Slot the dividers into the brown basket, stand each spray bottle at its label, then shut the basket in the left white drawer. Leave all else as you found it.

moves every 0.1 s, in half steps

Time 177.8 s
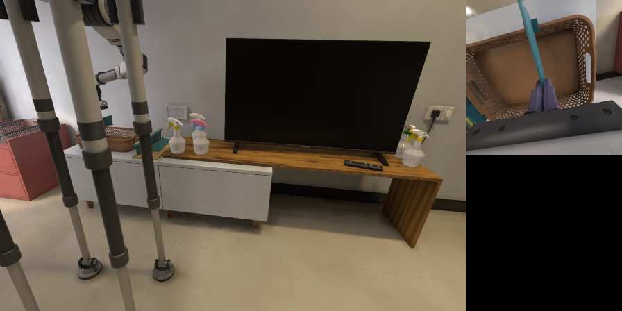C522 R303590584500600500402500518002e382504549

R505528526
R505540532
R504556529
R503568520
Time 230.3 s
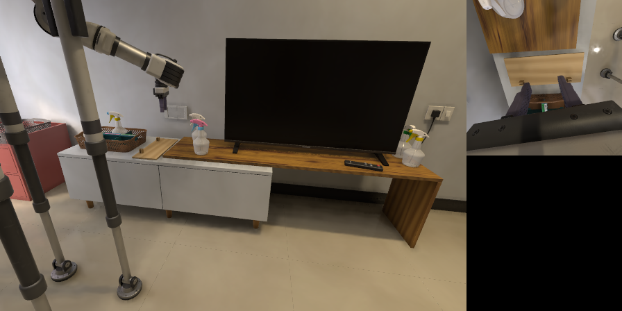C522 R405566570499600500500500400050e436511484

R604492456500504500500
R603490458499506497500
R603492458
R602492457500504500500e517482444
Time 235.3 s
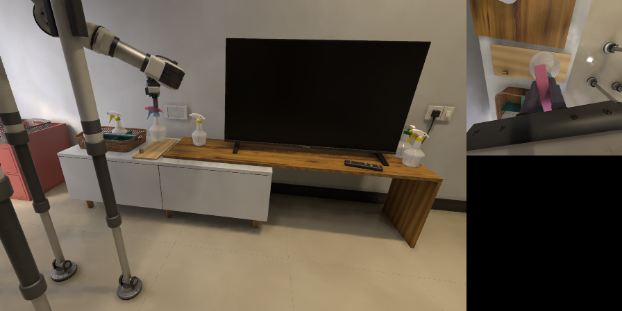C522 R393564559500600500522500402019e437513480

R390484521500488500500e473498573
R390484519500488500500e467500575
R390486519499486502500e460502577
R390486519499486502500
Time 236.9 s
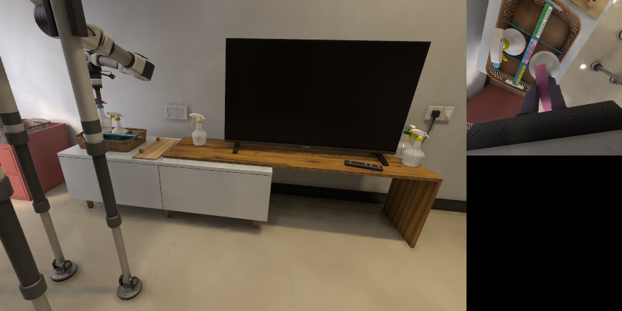C522 R314558573500600500552500415019e394510531

hold
hold
R500506500
R500516500
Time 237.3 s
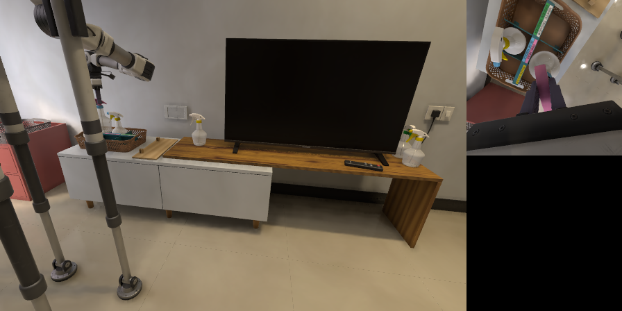C522 R314559573500600500552500415019e394510531

R502534501
R503548499
R500562500
R500570500
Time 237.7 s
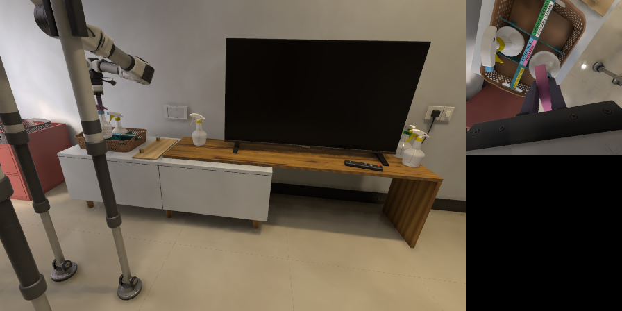C522 R314566573500600500552500415019e393515529

R500566500
R500558500
R502542501e495510496
R500530500500500500526
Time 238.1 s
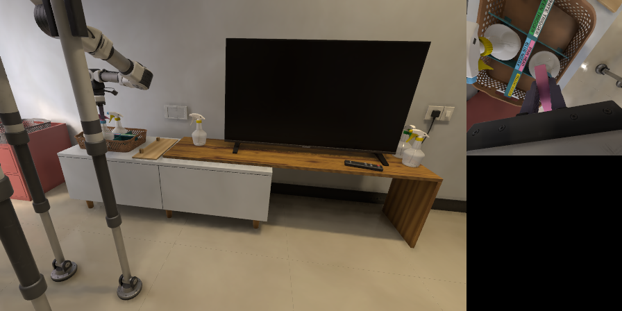C522 R314581572500600500552500415019e392519527

R502516501
R500510500
R500504500
hold
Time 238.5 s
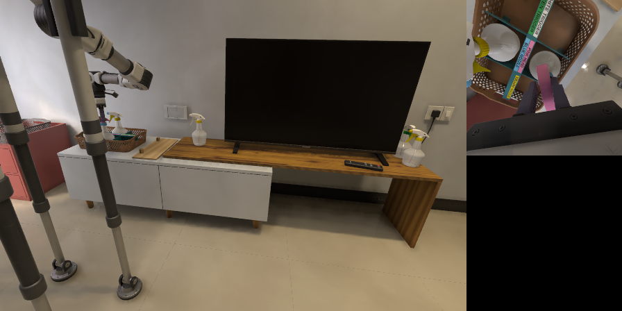C522 R314583573500600500552500415034e392520526

hold
hold
hold
hold
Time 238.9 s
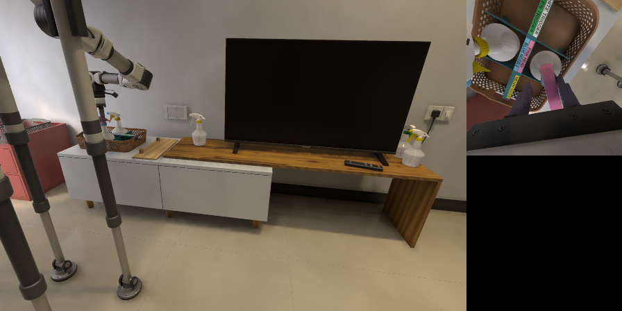C522 R314583573500600500552500415045e392520526

R500492500
R502478501
R510464502
R525456501500502500505
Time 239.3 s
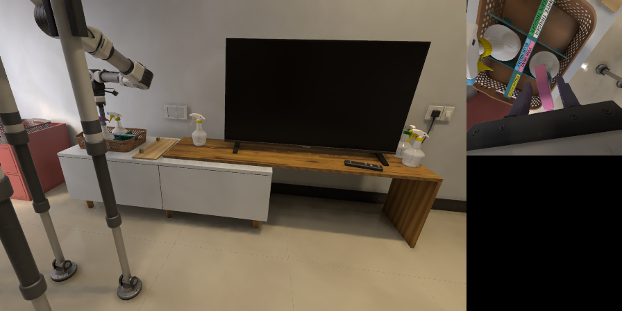C522 R315579573500600500552500415045e393518527

R550458504500506500500
R574468507500508500500
R595478508501510498500e566488467
R606486508500512500500e569488459
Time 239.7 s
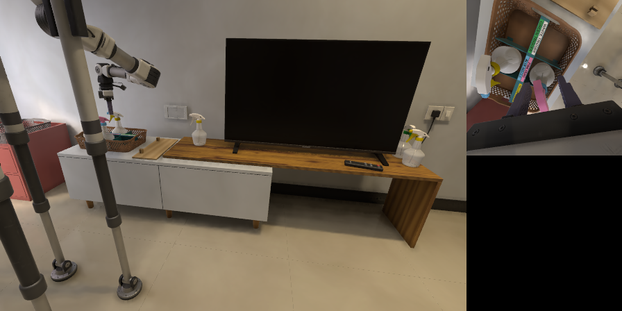C522 R329572574500600500547500412050e404516522

R612492508498512499500e568490455
R612492508498512499500e562492453
R612492510500512500500e556492453
R612490510500512500500e552488453
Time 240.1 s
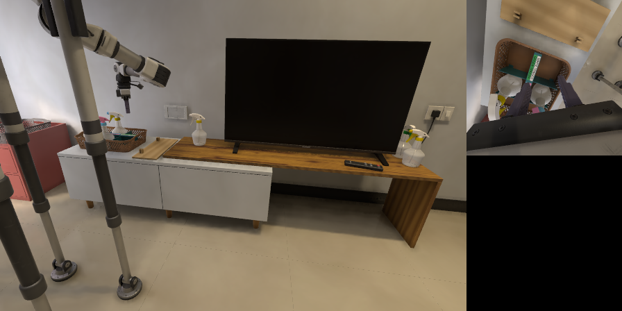C522 R353570576500600500539500408050e417514512

R612490510501512498500e547488456
R612490510501512498500e544486457
R612492510500512500500e539486459
R612492510500512500500e536484462
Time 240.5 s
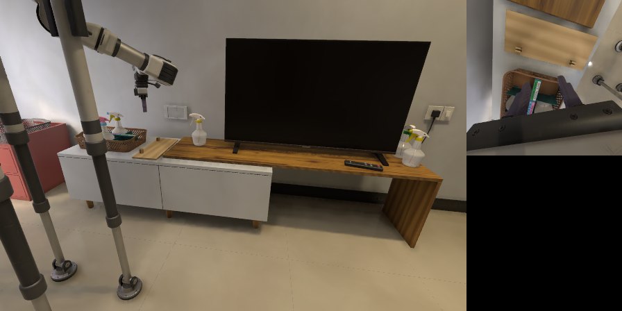C522 R376568578500600500531500405050e427511502

R610492507500512500500
R610490507498512499500
R612490508500512500500
R612490510501512498500
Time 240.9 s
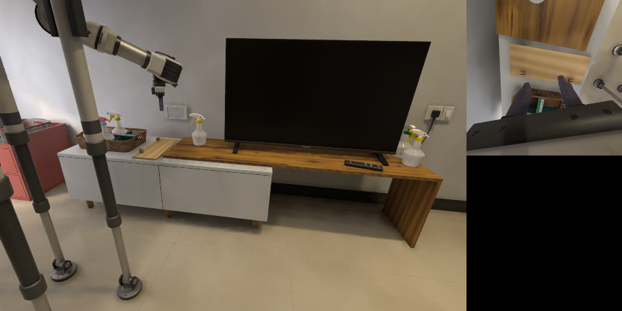C522 R400566580500600500523500403050e433509495

R612492510501512498500
R610490509500512500500e518476487
R610490507500512500500e516474491
R612490510501512498500e510478495
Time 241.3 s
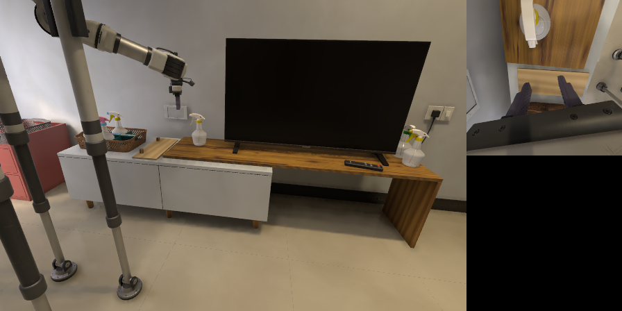C522 R423564582500600500514500401050e436504492

R610492509501512498500e506482502
R610490509500512500500e505476510
R602492508500512500500
R586492509501510498500
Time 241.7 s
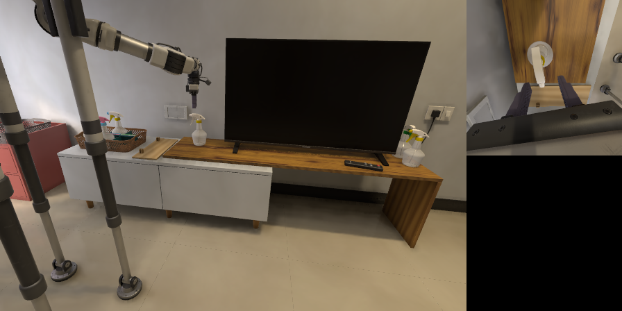C522 R446563584499600500505500400050e437500494

R562494506501506498500
R539496504501504498500
R518500503
R506500500
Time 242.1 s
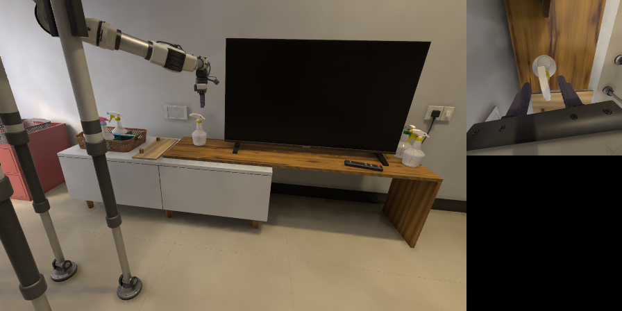C522 R456562585500600500502500400050e437498496

hold
hold
R495508502
R488518504
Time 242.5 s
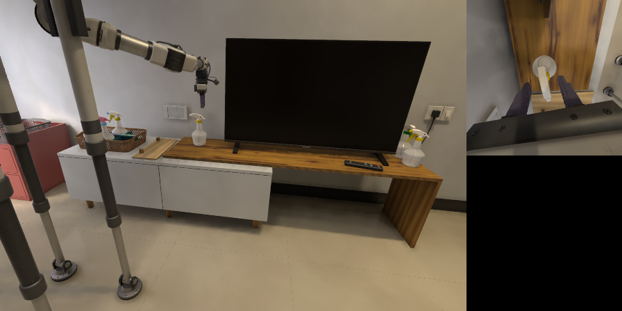C522 R456562585501600500502500400050e437498496

R479532505
R474544505
R476554506
R483554504500502500500e488520508
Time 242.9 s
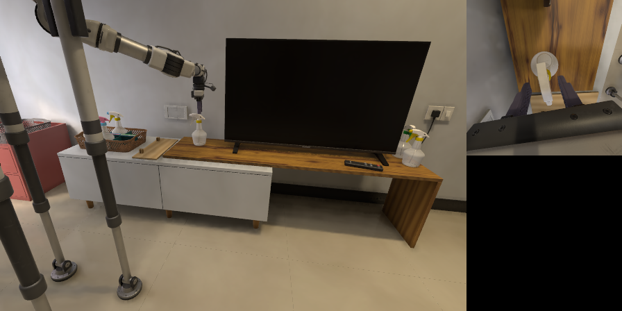C522 R451573586500600500501500400050e434503497

R490546503e491514507
R497534501500500500480
R500522500
R500512500
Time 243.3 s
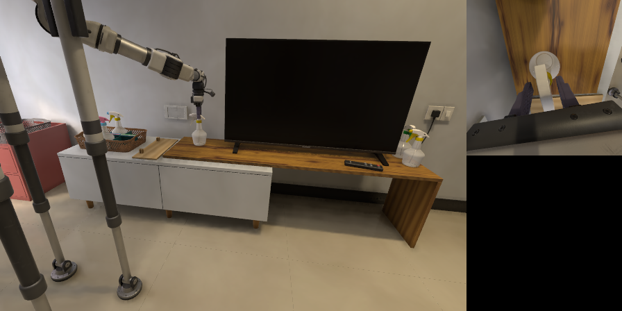C522 R450579586500600499501499400043e432505498

hold
R500502500
R500500500502500501470
hold
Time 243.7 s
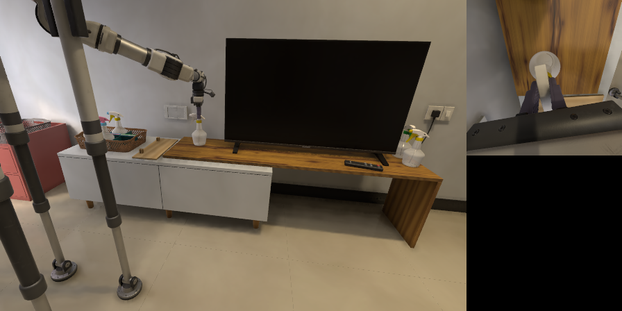C522 R450579586500600500501500400019e432506498

R502500501500500500500
hold
R500500500
hold
hold
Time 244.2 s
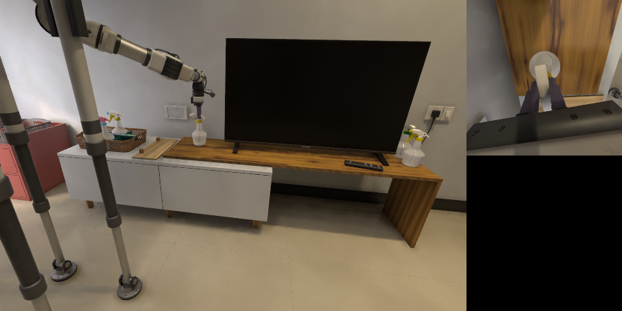C522 R450579586500600500501500400019e432506498

R500492500
R496482499
R482470496
R464466493
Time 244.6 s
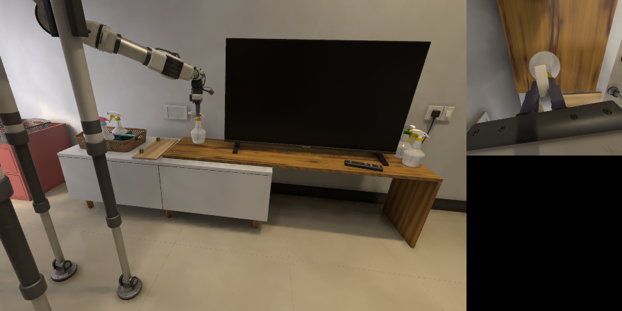C522 R447575585500600500501500400019e433505497

R437468491
R415472487e508506479
R397476483e506508479
R392480481e503508486
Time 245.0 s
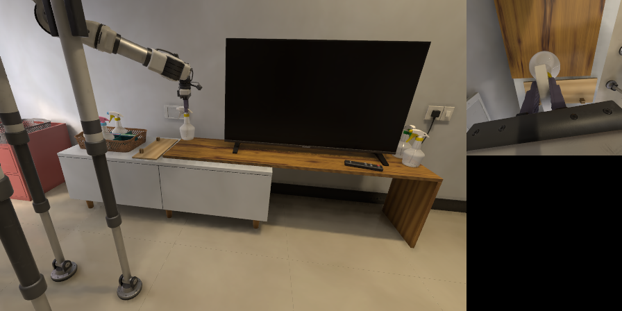C522 R429569583501600501501501400019e435506492

R389482482
R389482482
R387482481
R387482481
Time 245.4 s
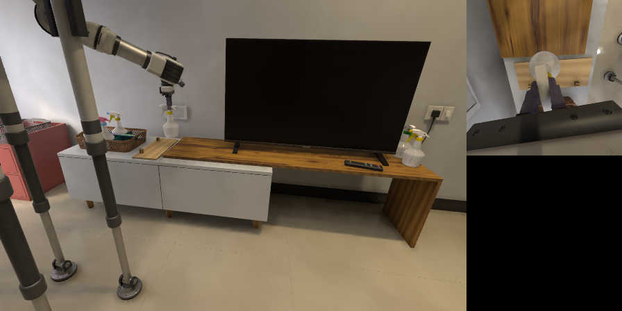C522 R409566579501600501501501400019e434509492

R389480482e485506522
R389480482e483504528
R389480482e480506531
R389482482
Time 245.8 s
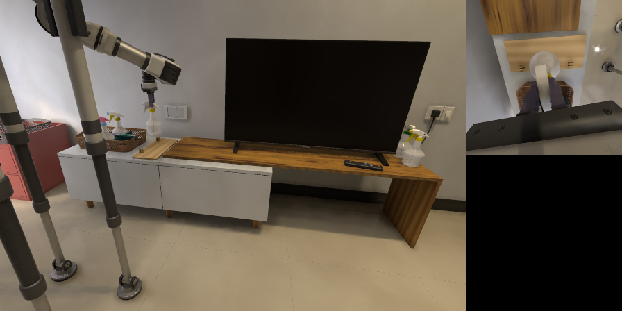C522 R382561575501600501501501400019e431511497

R389484482
R389488482
R387492483499500502500e468492552
R389496482e468478556
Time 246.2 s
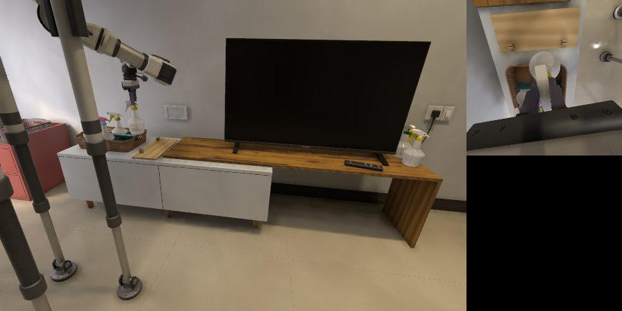C522 R359559571500600500501500400019e424512506

R399498484e463486552
R409500485
R433500490
R460500493
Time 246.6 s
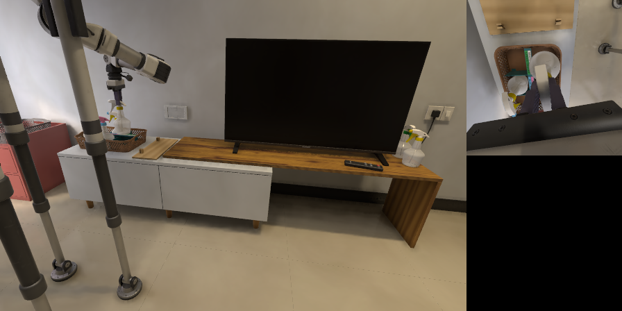C522 R342559568500600500501500400019e416511516

R482500497
hold
hold
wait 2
R500506500
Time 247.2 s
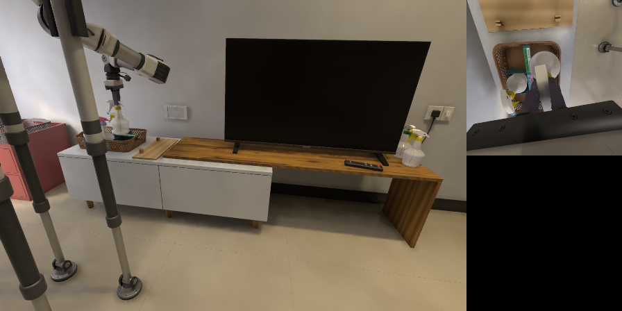C522 R340559568500600500501500400019e415511517

R500516500
R502532501
R502548501
R503562499
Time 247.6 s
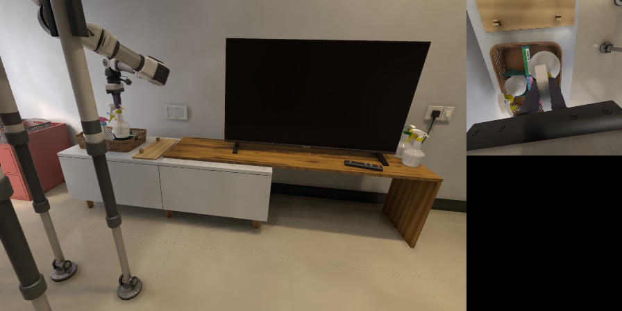C522 R341565568500600500501500400019e414514515

R500568500
R502566501e495518492
R500558500
R502542501
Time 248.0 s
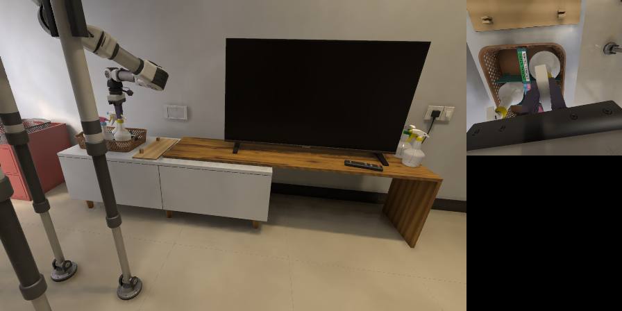C522 R341579568500600500501500400019e413518513

R500530500500500500526
R500518500
R498510499
hold
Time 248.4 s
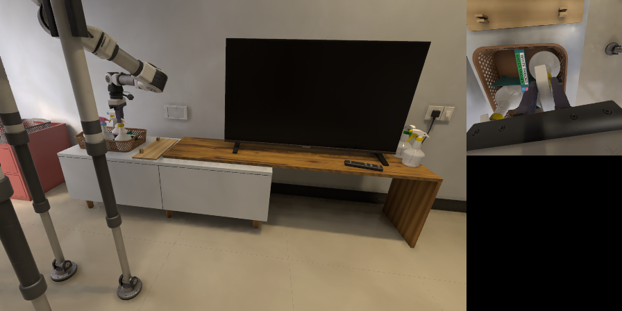C522 R341583568500600500501500400034e412520512

hold
hold
hold
hold
R500490500
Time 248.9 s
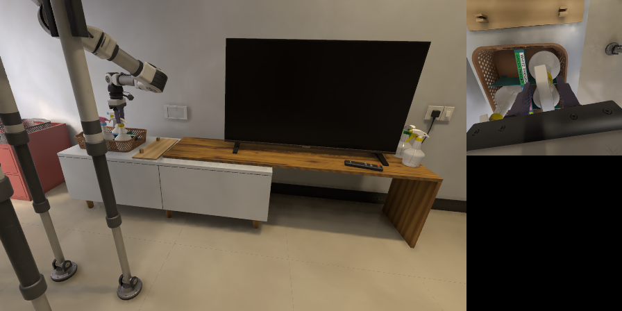C522 R341583568500600500501500400045e412520512

R503478499
R510462495500502500500
R523450489500506500515
R544446480500514500500
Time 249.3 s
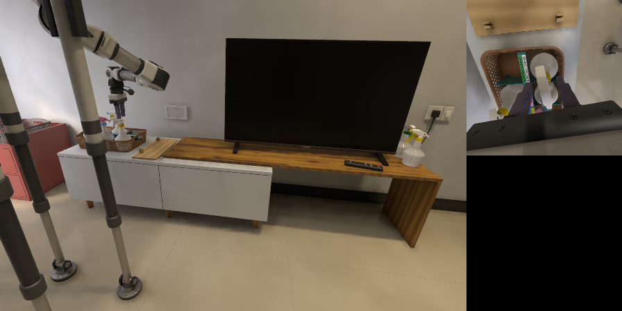C522 R344575566500600501498501400045e415518511

R564450473498520499500
R584456465498524499500e557486440
R594460460500528500500e559486428
R597462457500530500500e558488419
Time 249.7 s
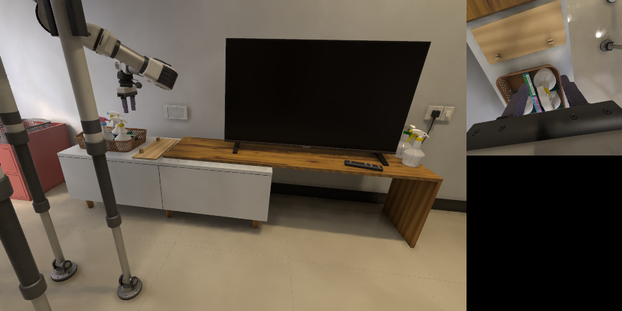C522 R362565559500600501479501402060e426516499

R597464457498530499500e554484420
R598462460498528499500e558458426
R596462459500528500500e555452422
R597462457500530500500e542466417
